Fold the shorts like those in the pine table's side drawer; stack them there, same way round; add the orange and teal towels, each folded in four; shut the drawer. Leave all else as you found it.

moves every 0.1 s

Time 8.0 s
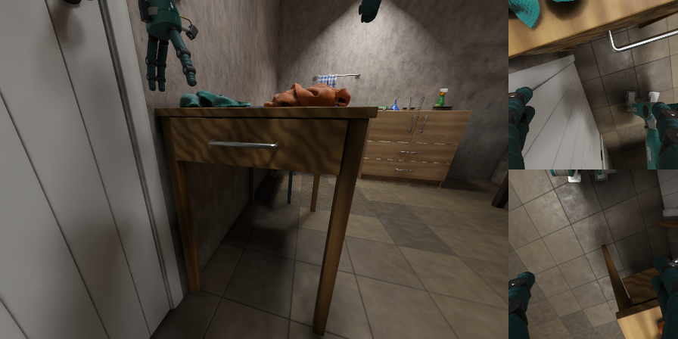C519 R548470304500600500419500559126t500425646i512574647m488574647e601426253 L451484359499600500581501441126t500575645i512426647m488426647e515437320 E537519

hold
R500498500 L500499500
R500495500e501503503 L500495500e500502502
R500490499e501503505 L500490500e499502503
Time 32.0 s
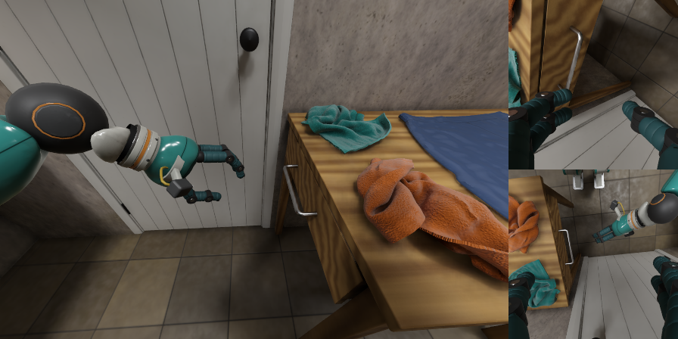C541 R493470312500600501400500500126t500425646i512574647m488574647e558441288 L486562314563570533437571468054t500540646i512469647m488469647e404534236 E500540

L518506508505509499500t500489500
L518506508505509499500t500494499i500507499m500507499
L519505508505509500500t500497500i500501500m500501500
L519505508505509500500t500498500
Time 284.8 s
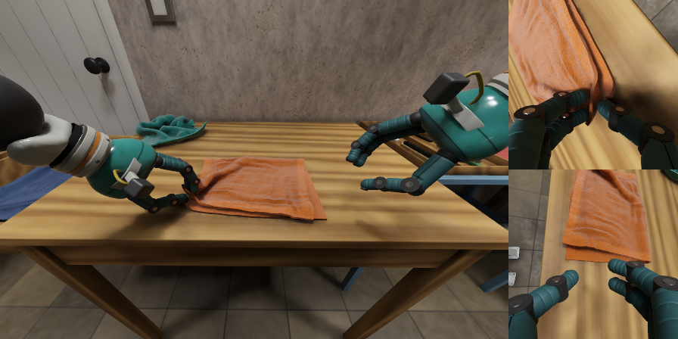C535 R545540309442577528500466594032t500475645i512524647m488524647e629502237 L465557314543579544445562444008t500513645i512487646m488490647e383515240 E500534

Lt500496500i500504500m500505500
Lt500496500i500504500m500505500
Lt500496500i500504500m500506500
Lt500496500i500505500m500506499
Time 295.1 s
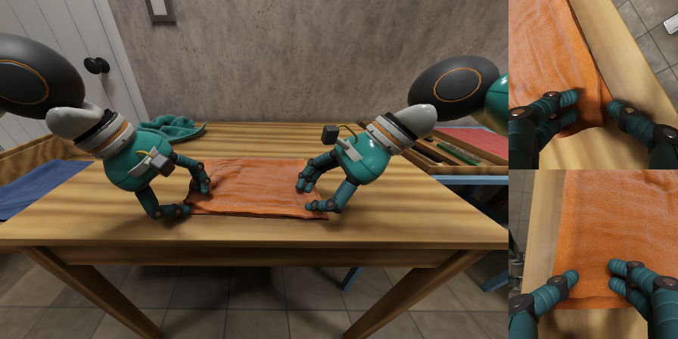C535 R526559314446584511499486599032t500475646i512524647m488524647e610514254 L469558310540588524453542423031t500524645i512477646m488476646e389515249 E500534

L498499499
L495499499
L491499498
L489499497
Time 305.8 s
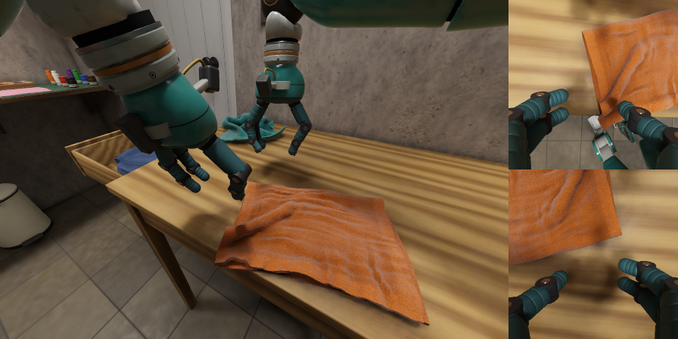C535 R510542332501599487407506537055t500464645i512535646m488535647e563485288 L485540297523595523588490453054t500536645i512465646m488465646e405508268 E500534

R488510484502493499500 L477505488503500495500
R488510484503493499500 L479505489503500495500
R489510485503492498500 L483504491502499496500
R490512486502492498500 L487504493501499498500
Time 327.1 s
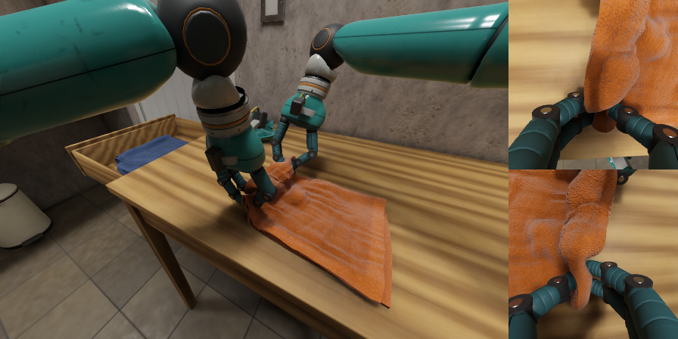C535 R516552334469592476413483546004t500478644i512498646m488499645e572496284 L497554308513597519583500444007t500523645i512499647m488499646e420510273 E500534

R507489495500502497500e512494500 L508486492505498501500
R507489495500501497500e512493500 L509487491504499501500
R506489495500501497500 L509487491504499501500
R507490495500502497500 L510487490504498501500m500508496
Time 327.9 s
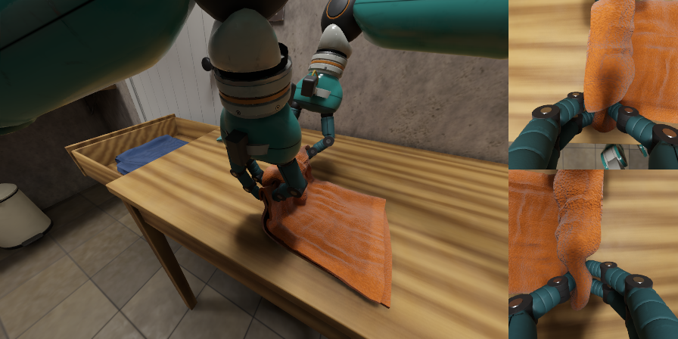C535 R521543331475594478414489550004t500478644i512498646m488499645e580492283 L504544301510595530585508447007t500523645i512499647m488499646e426508276 E500534

R501499500
hold
hold
R503499498500499501500 L503499498500499500500
R506498496 L507498496500499501500
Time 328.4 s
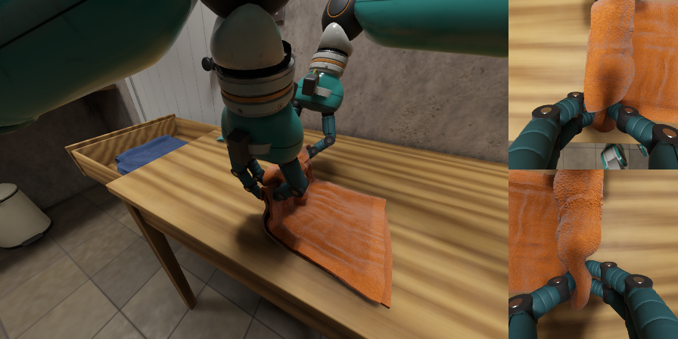C535 R522543330475594478413489549004t500478644i512498646m488499645e581492283 L504544301509595530585508448007t500523645i512499647m488499646e427508276 E500534

R511496494500499502500 L512497493500499502500
R514495492500499503500 L514496491500498503500
R515496491500499504500 L515496490501498504500e521494505
R515497491500499503500 L515496490501499504500
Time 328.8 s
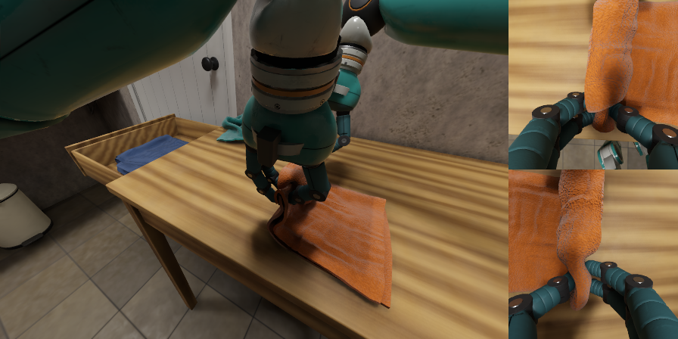C535 R527541327472593478413485547004t500478644i512498646m488499645e588493280 L510542298505595530586512450007t500523645i512499647m488499646e435507278 E500534

R515497491500499503500 L515497491500499503500
R515498491500498504500 L515499490500498503500
R515500492501499504500 L516500490502498504500
R516501492502500504500 L516500490503498505500
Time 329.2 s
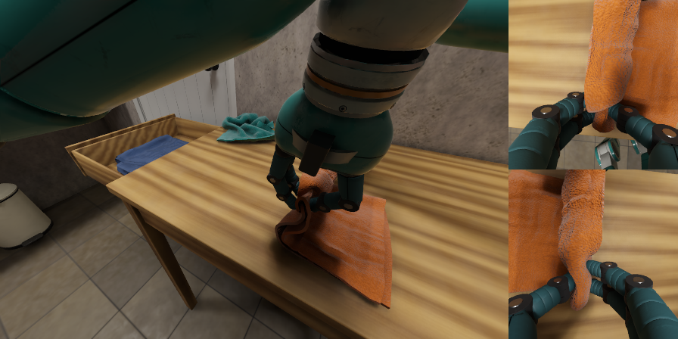C535 R533541324467592478413480546004t500478644i512498646m488499645e596495276 L516541294499595532586517452007t500522645i512499647m488498646e445506279 E500534

R516502491502500504500 L516502491503499505500
R515503491502500504500 L515503491503499504500
R514505491502500504500 L514505491503499504500
R514505491502500504500 L515506491502499505500
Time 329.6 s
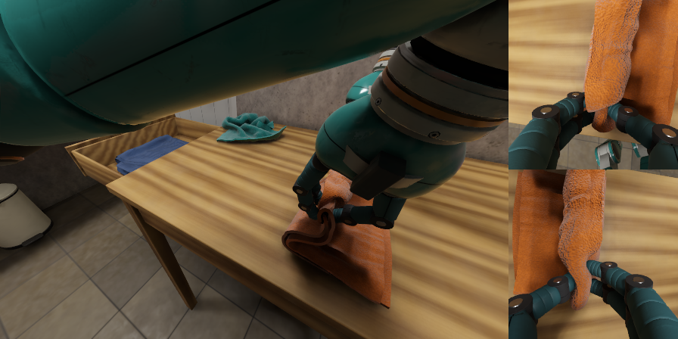C535 R540542320462591481415474545004t500478643i512499646m488499645e605497269 L523543290492593536585525454007t500522645i512499647m488498646e455505278 E500534

R514507492502500504500 L514508491502499505500
R513509492502500504500 L513509492503499504500
R513510493502500504500 L513510493503500504500
R512510493502500504500t500522491 L512511493502500504500
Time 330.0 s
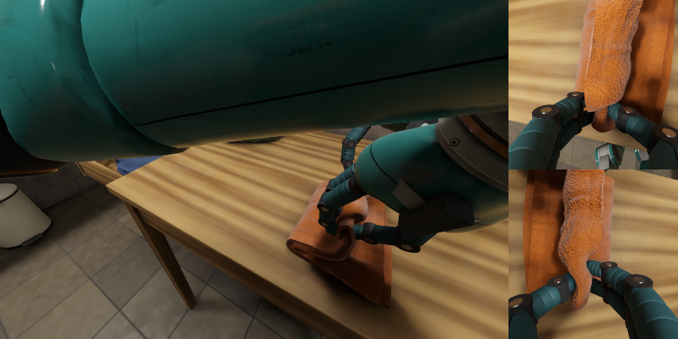C535 R545545317457589484416467544004t500478643i512499646m488500645e611500263 L528546287485591539584532456007t500522644i512499647m488498647e464505275 E500534

R512511493502500504500 L512512493502500504500e518498495
R511513493501500504500 L511513493502500504500
R511513494502500504500 L511513493503500504500
R510512495502500504500 L510513494503500504500
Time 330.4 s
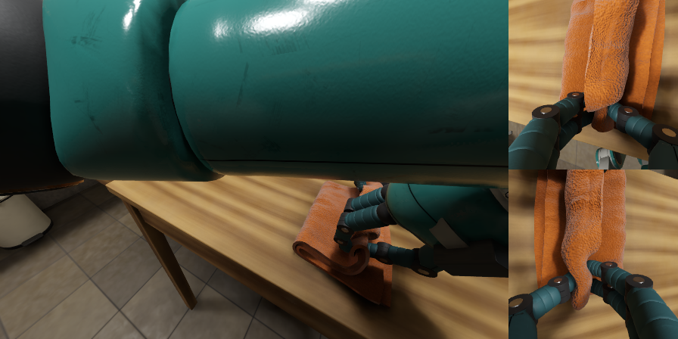C535 R550550314451586486419461543004t500478643i512499646m488500646e616503256 L533552284479589542582539457007t500522644i512499647m488498647e472505272 E500534

R508511496502500503500 L508512495502500504500
R506509497501500502500 L505509497
L502504499500500501500
L500501500
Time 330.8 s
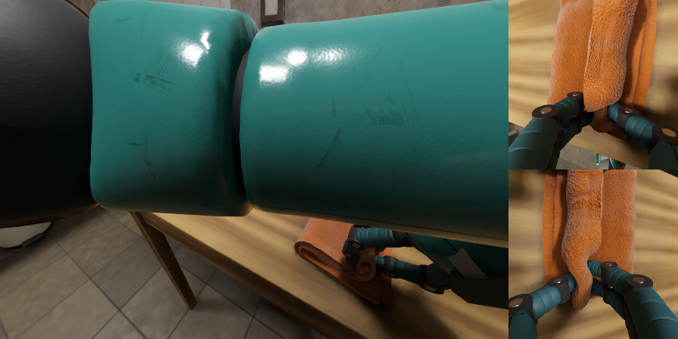C535 R552554313449585488420458543004t500478643i512499646m488500646e618504253 L536555282476587543580543458007t500522644i512499647m488498647e476506270 E500534

R500500500
hold
Ri500481488 Li500511494
Rt500515495i500492494m500493495 L500501500t500494498i500502497m500501498
Rt500503500i500513499m500513500 Lt500501500i500486499m500486500
Rt500493502i500525500m500523501 Lt500507501i500476499m500481499
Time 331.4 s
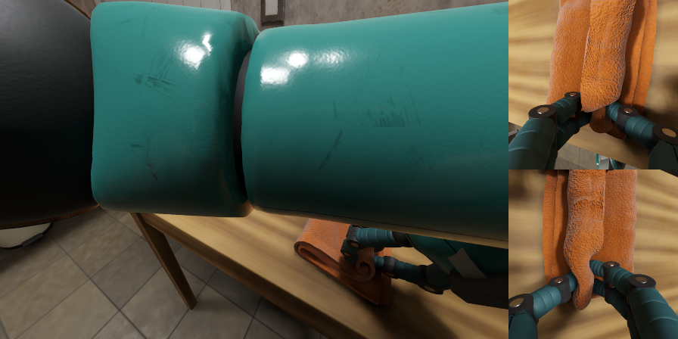C535 R552554312449585488420458543007t500480643i512503646m488504646e618504253 L536556282476587543580543458010t500521644i512494647m488494647e476506270 E500534

Rt500491502i500522500m500523501 Lt500508502i500476500m500477500
R500501500t500490502i500521500m500521500 Lt500507501
Rt500496501i500510500m500510500 Lt500503500i500493500m500491500
Rt500499500i500504500m500504500
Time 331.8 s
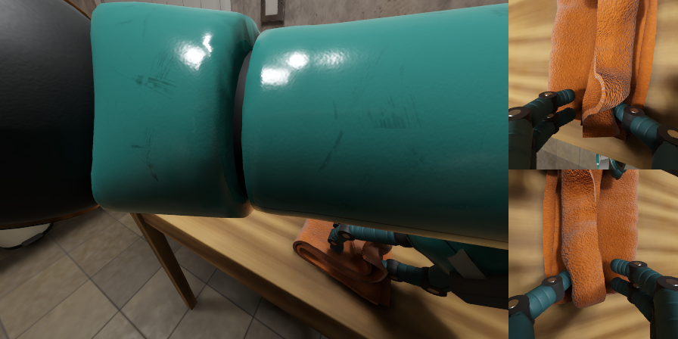C535 R553554313449585488420458543041t500470646i512528646m488528646e618505253 L536556282476587543580543458041t500530646i512472647m488472647e476506270 E500534

Rt500501500
L501500500t500499500
L501501500
R501501500 Lm500501500
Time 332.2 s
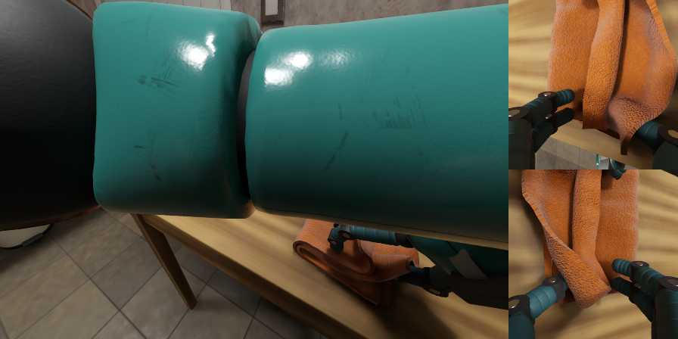C535 R552554312449585488420458543041t500471646i512528646m488529646e618505253 L536556282476587543580543458040t500529645i512472647m488471646e476506269 E500534

hold
L501500500
R501499499
L501500500
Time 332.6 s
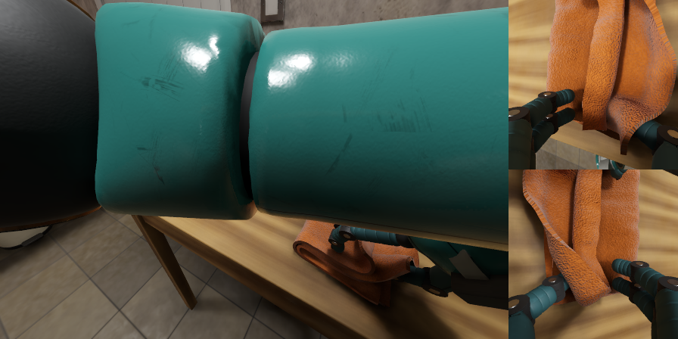C535 R553554312449585488420458542041t500471646i512528646m488529646e618505253 L536556282476587543580543458040t500529645i512472647m488472646e476506269 E500534

L501500499
R501500500 L502500499
hold
R501500500
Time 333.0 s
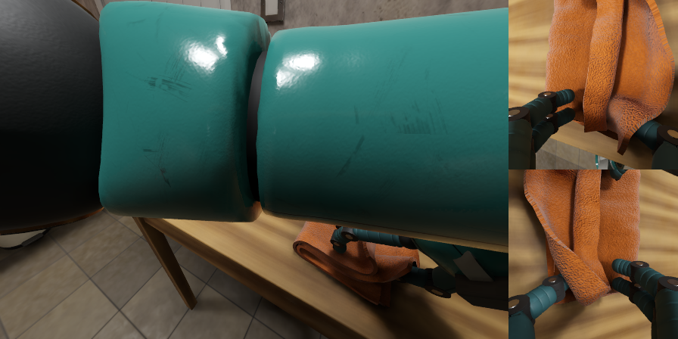C535 R553554312449585488420458542040t500471646i512528646m488529646e618504253 L537556282476587543580543458040t500529645i512472647m488472646e477506269 E500534

hold
hold
hold
Le501489505
Le503480510
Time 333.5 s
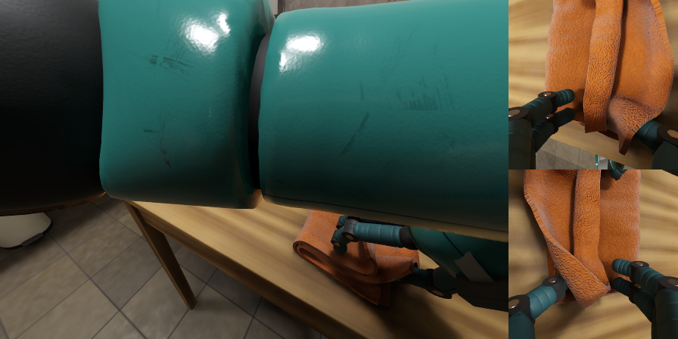C535 R553554312449585488420458543040t500471646i512528646m488529646e618504252 L537556282476587543580543458040t500529645i512472647m488472646e477504270 E500534

Le503477511
Le504478509
R502499499500500499500 L501499500499500498500e502483507
R504500498498500496500 L504500499498500496500e498493504
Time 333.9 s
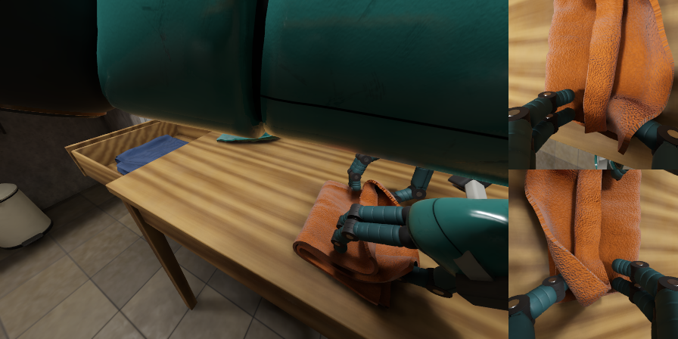C535 R554554312450586487419459543040t500471646i512528646m488529646e618504252 L537556282477588543581541458040t500529645i512472647m488472646e478495274 E500534

R506502497497500494500 L506502498497500495500
R506501497497500494500 L507502498496500494500
R506501496497500494500 L506502498496500493500
R506501497497500494500 L506502498497500494500
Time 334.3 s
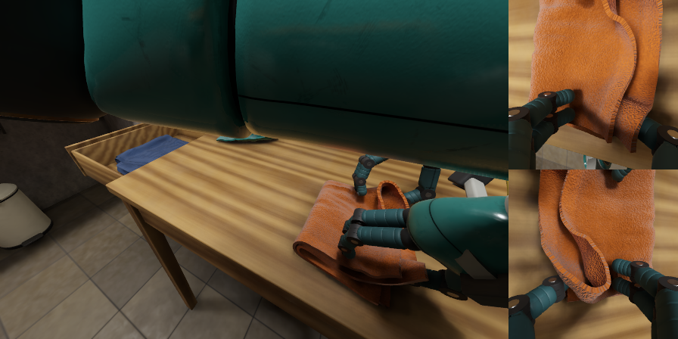C535 R557555310458589484416468544040t500471646i512528646m488529646e618502254 L540557281486591538584532456040t500529645i512472647m488472646e476496275 E500534

R507501497497500495500 L507501497498500495500
R508501495498500497500 L509501495498500497500
R510500494499500498500 L510501494
R511500494499500499500 L511500494500500499500
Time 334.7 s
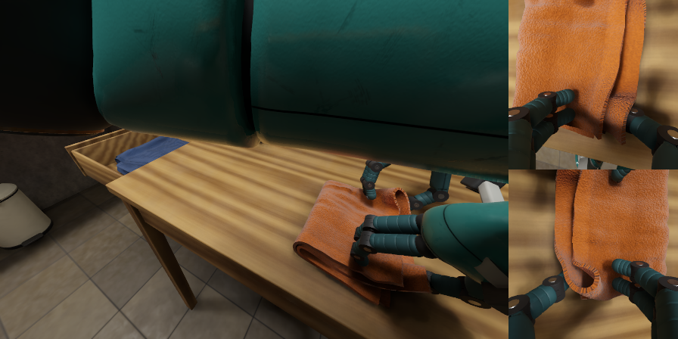C535 R561555308462591481415473545040t500471646i512528646m488529646e619501254 L544557279489593536585528455040t500529645i512472647m488472646e477497274 E500534

R510500494499500499500 L510500495500500498500
R509500495 L510500495
R510500495499500499500 L510500495499500499500
R510500495e506493496 L510500495499500499500
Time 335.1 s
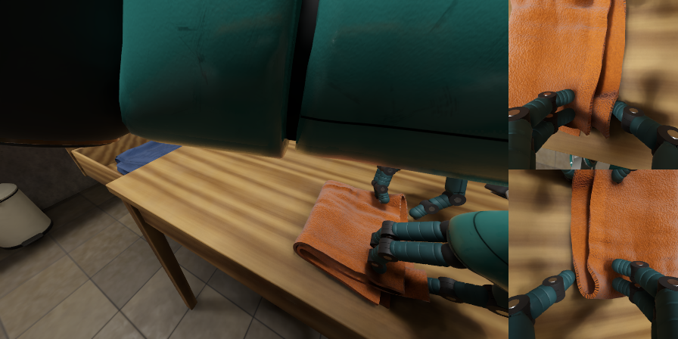C535 R565555306463591480414475546040t500471646i512528646m488529646e621500251 L549557277491593535586525455040t500529645i512472647m488472646e480498271 E500534

R510500495500500499500 L510500494
R510500495500500498500 L510500495500500499500
R510501494 L511500494499500498500
R510500494499500499500 L510500495
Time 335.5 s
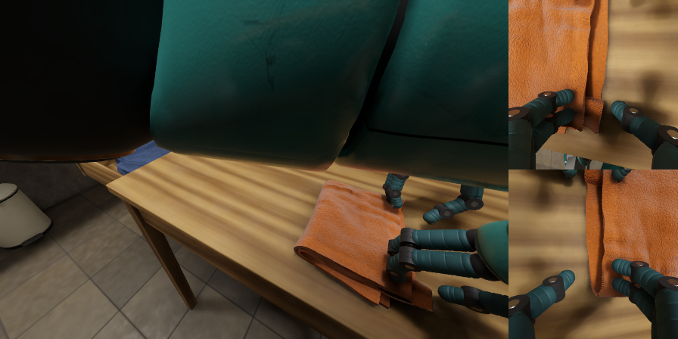C535 R569556304465591480414477546040t500471646i512528646m488529646e624498249 L553557274493594534586523455040t500529645i512472647m488472646e484498269 E500534

R510499494499500499500 L510500495
R510500495499499499500 L510500495500500499500
R509497496499500498500 L508496495499500498500e505495499
R506491497 L506490497e503490503
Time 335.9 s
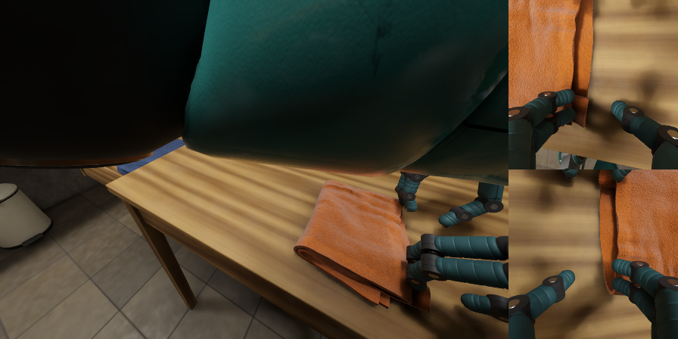C535 R573554302467592479414479546040t500471646i512528646m488529646e626496247 L557556272494594533587521455040t500529645i512472647m488472646e487497267 E500534

R503486498499500499500 L504486499500500498500e502488505
R503485498499500499500 L503485498e501490504
R503484499499500498500 L503485498499500499500
R503485499 L503486498499500499500
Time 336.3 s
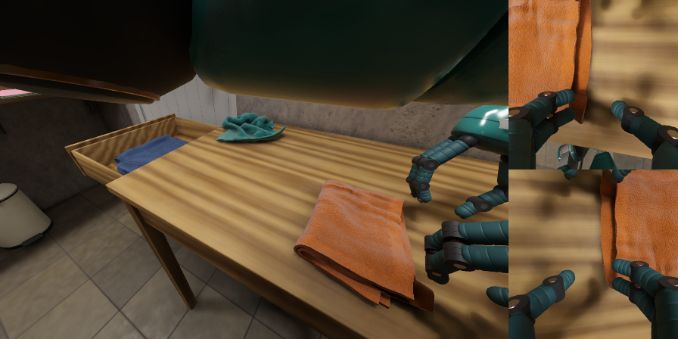C535 R575548301469592477413482546040t500471646i512528646m488529646e627492247 L558550272496594533587519455040t500529645i512472647m488472646e488493269 E500534

R502489499 L502490499499500499500
L501495499
hold
hold
Rt500499500i500501500m500501500 L500500501t500501500i500499500m500499500
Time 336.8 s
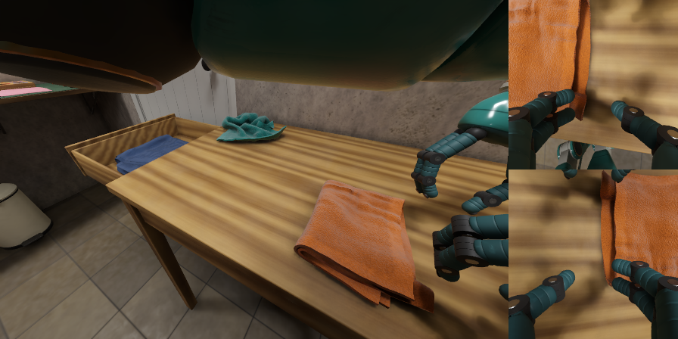C535 R575546301469592477413482546040t500471646i512528646m488529646e628491247 L559548271497595532587518455040t500529645i512472647m488472646e488492269 E500534

R495499503500500498500t500495500i500505500m500504500 L495499503499500499500t500505500i500495500m500495500
R489499506499500497500 L489499505499500498500
R483498510499500496500 L481498509498500497500t500504500
R478497512499500496500 L477497512497500496500
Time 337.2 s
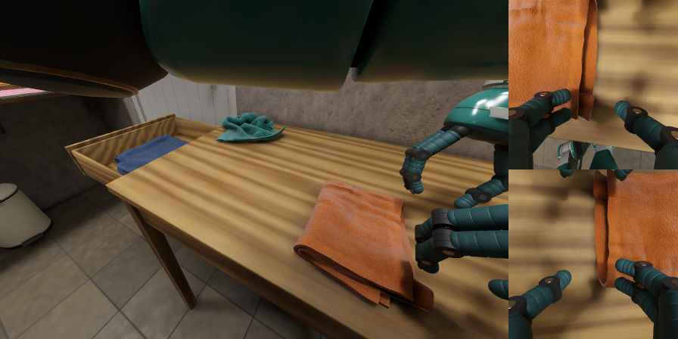C535 R571545303472593476412486546049t500467646i512532646m488532646e625492252 L554547273499595531588515454048t500533645i512468647m488468646e482493273 E500534

R476497513499500495500 L475496513497500496500
R476497513499500495500 L475497513497500496500
R476498513499500495500 L475498512497500496500e467502513
R476500513498500495500 L475499512496500496500e466502512
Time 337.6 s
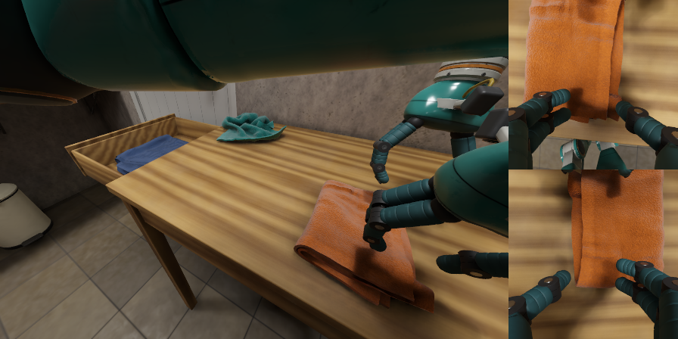C535 R561544308479594475412493546049t500466646i512533646m488532646e616493261 L544546279506596527588507454049t500534645i512467647m488468646e468495279 E500534

R476502514498501494500 L476501513496500495500e465505509
R476505513498501493500 L476504513496501494500e462508506
R477505513498501493500 L475506512497501494500e461508504
R476506513498501493500 L475507512496501494500
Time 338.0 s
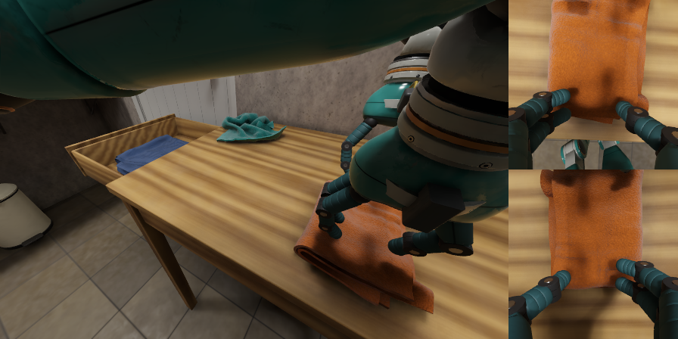C535 R551546314488595472412503547049t500466646i512533646m488532646e604494271 L533547284514597522588498453050t500534645i512467647m488468646e451498282 E500534

R476508513498501493500 L476508512496502494500
R477508512498501493500e470495519 L477507512497502494500
R482507510498501494500e475492516 L481506510497501495500
R487504507499501496500e482493511 L486504507498500496500
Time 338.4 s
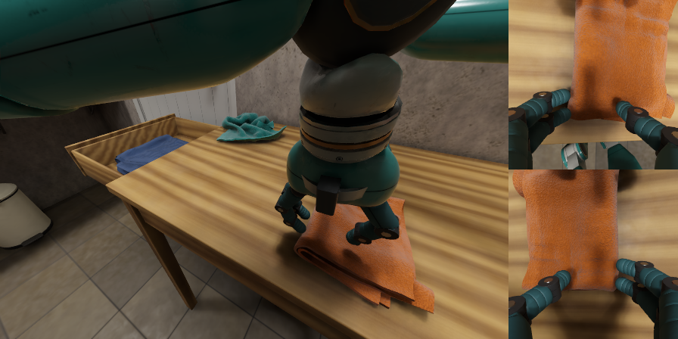C535 R542549319498595469413514548049t500466646i512533646m488532646e591492279 L524550288523596516586487451050t500534645i512467647m488468646e436501281 E500534

R493502504500501498500e491496505 L493502504499500498500
hold
hold
hold
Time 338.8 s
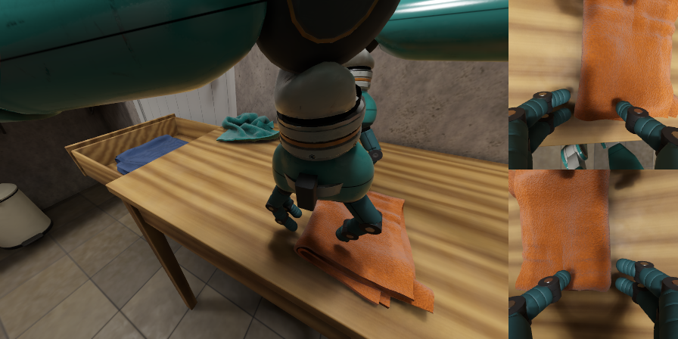C535 R540549320499595469414515549049t500466646i512533646m488532646e589491281 L522550289525596515586485451050t500534645i512467647m488468646e433502280 E500534

R501504500 L500504500
R501508500 L500508500
R500510499 L501510500
R500509500 L502509501
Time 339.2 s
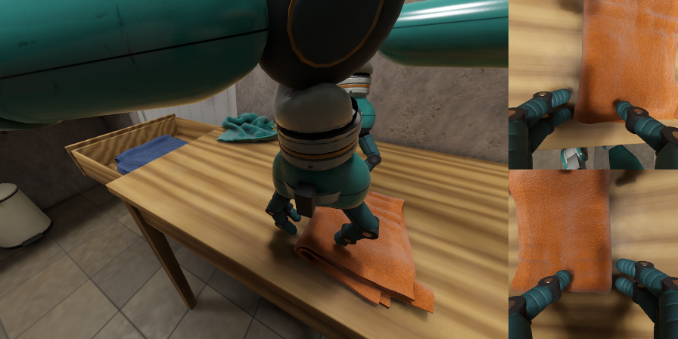C535 R540552320499595469414515549049t500466646i512533646m488532646e589492280 L522553289525596515586486451050t500534645i512467647m488468646e433503280 E500534

R500509500 L501509501
R500509500 L500509501
R500509500 L500509500
R500509500 L501508500
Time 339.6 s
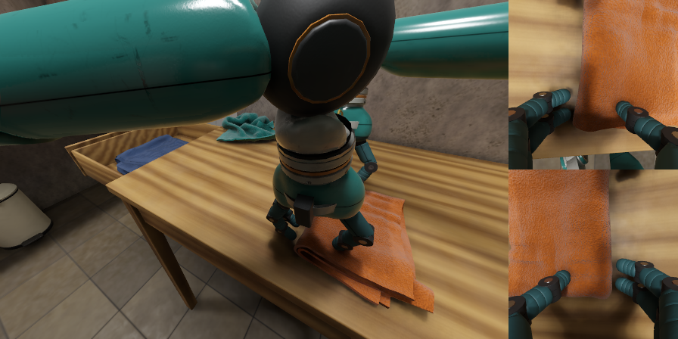C535 R540556320499595469414515549049t500466646i512533646m488532646e588494280 L523557290525596515586486452050t500534645i512467647m488468646e434505279 E500534

L501506500
hold
R500500500
hold
hold
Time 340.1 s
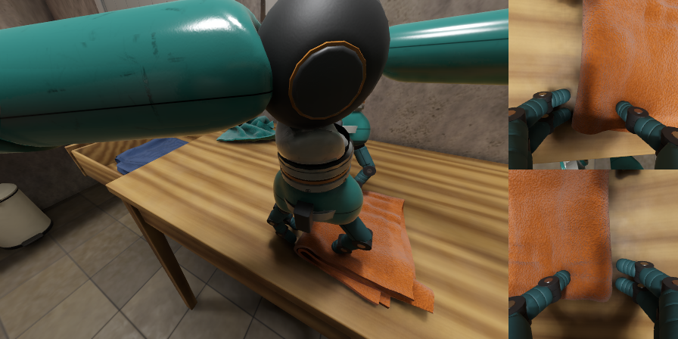C535 R540557320499595469414515549049t500466646i512533646m488532646e588495280 L523559290525596515586486451050t500534645i512467647m488468646e434506278 E500534

R500501499 L500501501
R500502499 L500502501
R500503499 L501503500
R500503499 L501503500
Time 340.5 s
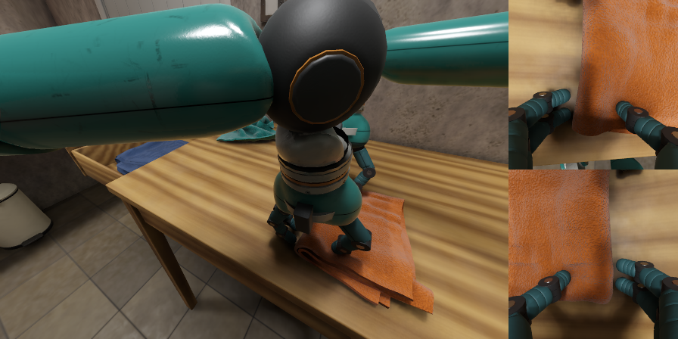C535 R540558319499595469414515549049t500466646i512533646m488532646e588495279 L523559290525596515586486451049t500534645i512467647m488468646e434506278 E500534

R500503499 L501503500
R500503499 L501503501
R500503499
R500503499 Lm500499501
L501503500t500501501
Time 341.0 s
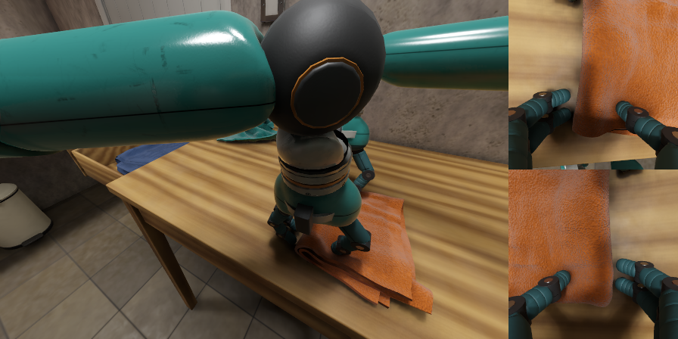C535 R540559319499595469414515549049t500466646i512533646m488532646e588496279 L523560290525596515586486451049t500534645i512467647m488468646e434507278 E500534

Rm500501501
R501503499499500500500m500502501
L501502500
R501502499 Lt500501500
Lm500498502
Rm500503502
hold
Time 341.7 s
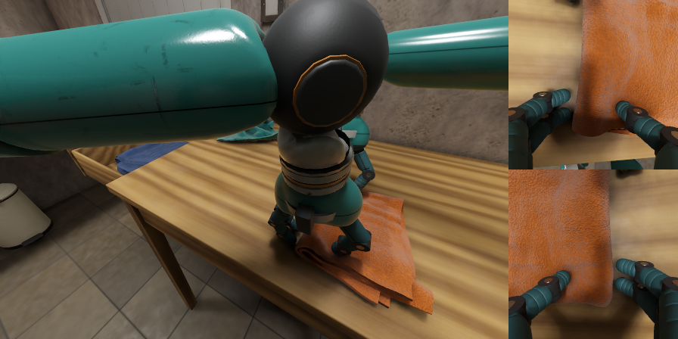C535 R540559319499595469414515549049t500466646i512533646m488532646e588496279 L523560290524596515586486451049t500534646i512467647m488467647e434507278 E500534

Rt500499500
Lt500502500m500498501
R500503499t500504500i500497501m500497501 Lt500496500i500504500m500504500
Rt500505500i500496500m500495500 Lt500495500i500505500m500505500
R501502499t500505500i500495500m500495500 L500502500t500495500i500505500m500506500
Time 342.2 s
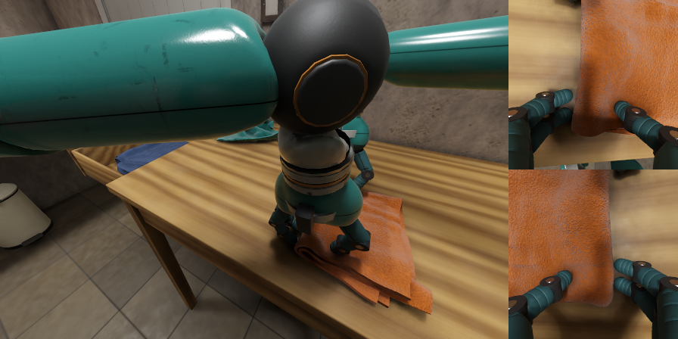C535 R540559319498595469414515549044t500469646i512530646m488530647e588496279 L523560290524596516586486451045t500531646i512470647m488469647e435507278 E500534

Rt500505500i500495500m500495500 Lt500495500i500505500
R501501500t500505500i500495500m500495500 Lt500495500i500505500m500505500
Rt500505500i500495500m500495500 Lt500494500i500505500m500505500
R500501500t500506500i500495500m500495500 L500502501t500494500i500505500m500505500
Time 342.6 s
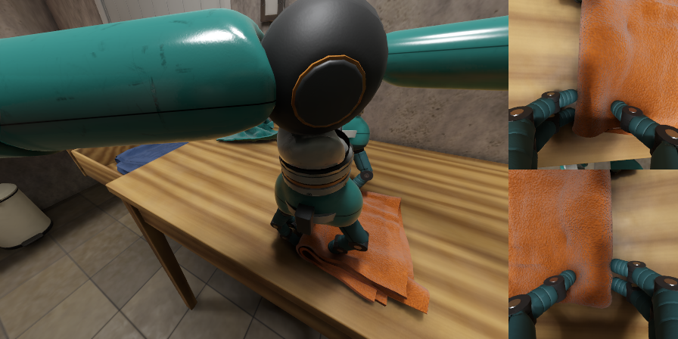C535 R540559319499595468414515549035t500472646i512525646m488525647e588496279 L523560290525596515586485451035t500528646i512476647m488474647e434507278 E500534

R500502500t500506500i500495500m500495500 Lt500494500i500505500m500505500
Rt500506499i500495500m500495500 Lt500493499i500505500m500505500
Rt500507499i500495500m500495500 Lt500493499i500505500m500505500
R499502500i500495500m500495500 L499503501t500498499i500505500m500506500
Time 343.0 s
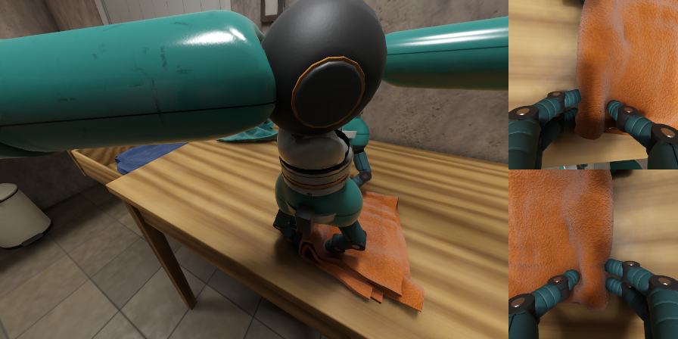C535 R540559319499595468414515549026t500477646i512519646m488520647e588496279 L524560290525596515586485451026t500523646i512481647m488480647e434507278 E500534

Rt500501500i500495500m500494500 Li500505500m500506500
R499503499i500495500m500494500 L499503501i500505500m500506500
Ri500495500m500494499 Lt500499500i500505500m500506500
Ri500495500m500493499 Lt500499500i500506500m500507500
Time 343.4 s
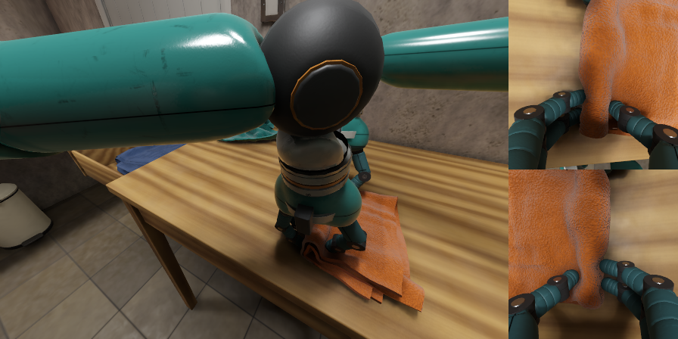C535 R540559319499595468414515549022t500476646i512514647m488516647e588496279 L523560290525596515586485451023t500525646i512487647m488485648e434507278 E500534

R501502499i500495500 L500503500t500499500i500506500m500507499
Ri500494500m500494500 Li500506500m500508499
Ri500494500m500494500 Li500506500m500508499
R501503500i500494499m500493499 Li500507499m500508499
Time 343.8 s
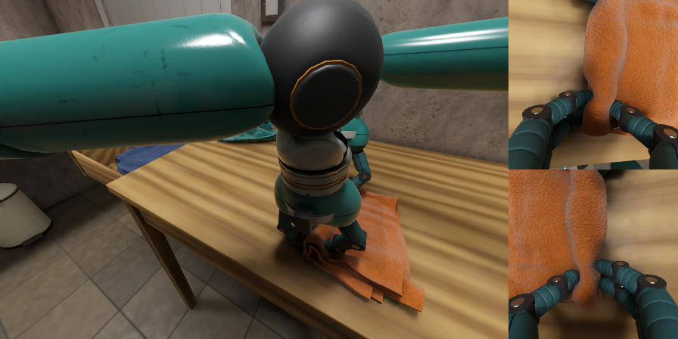C535 R540559319499595468414515549019t500475646i512510647m488513648e588496279 L523560290525596515586485451019t500526646i512491648m488489648e434507278 E500534

Ri500493499m500492499 Li500508499m500508499
R501502499i500493499m500492499 L501502500t500499500i500508499m500509499
R501502499i500493499m500495499 Lm500509499
Rt500503499i500497499 Lt500493498i500507497m500508496
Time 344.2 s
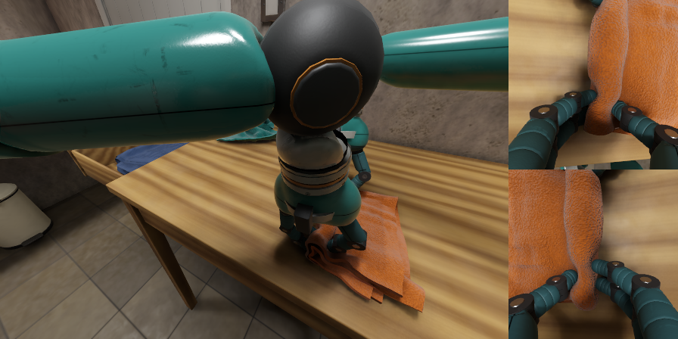C535 R540559319499595468414515549016t500474646i512506648m488509648e588496279 L523560290525596515586485451016t500528646i512496648m488493649e434507278 E500534

Rt500514496i500490495m500489495 Lt500481494i500514492m500515492
Rt500524491i500483491m500481491 Lt500471489i500521488m500522488
Rt500530486i500478487m500476487 L500502500t500470487i500522487m500522487
Rt500528487i500480488m500478488 Li500520489m500520488
L499503500
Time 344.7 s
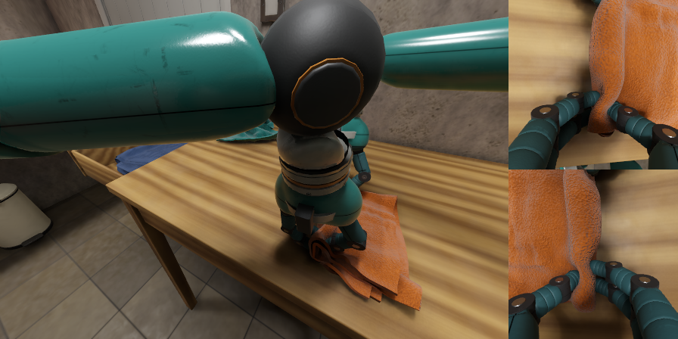C535 R540559319499595468414516549008t500479645i512503646m488505646e588496279 L524560290525596515586485451007t500522644i512500646m488498646e434507278 E500534

Ri500481489
hold
R500503500 L499503500
hold
hold
hold
L499504500
hold
L499503500
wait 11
R502496499 L501498500
R504489499 L503491499
